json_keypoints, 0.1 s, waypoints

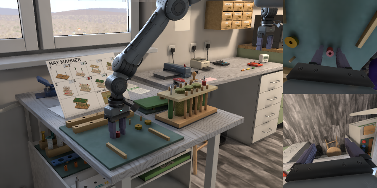R 254 -299 1042, 0 0 -100, 0 100 0, 94. L 246 720 774, 0 0 -100, -19 98 0, 42. Base. Camera -606 1207 1253, 78 -55 -30, -58 -81 0
{"right": {"points": [253.9, -298.7, 1162.4, 253.9, -355.8, 1042.5, 253.9, -241.8, 1042.3]}, "left": {"points": [245.6, 720.5, 894.2, 240.3, 750.8, 774.1, 252.1, 689.9, 774.2]}, "base": [0.0, 0.0, 0.000]}

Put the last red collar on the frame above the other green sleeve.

{"right": {"points": [253.8, -298.6, 1162.3, 253.9, -355.7, 1042.4, 253.9, -241.7, 1042.3]}, "left": {"points": [245.3, 720.0, 894.2, 243.2, 736.1, 774.2, 249.1, 704.6, 774.2]}, "base": [0.3, -0.6, 0.000]}
